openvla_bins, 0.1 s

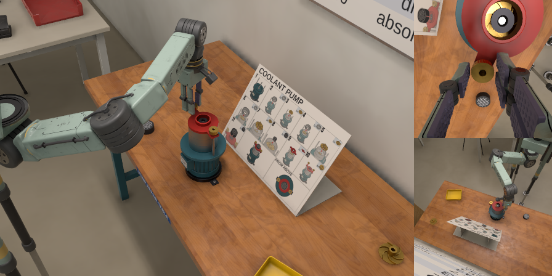R -42 -106 1322, 0 73 68, -63 53 -57, 33. Base. Camera 1809, 0 -73 -68

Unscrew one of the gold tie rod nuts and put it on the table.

128 128 128 128 161 158 71 128 128 128
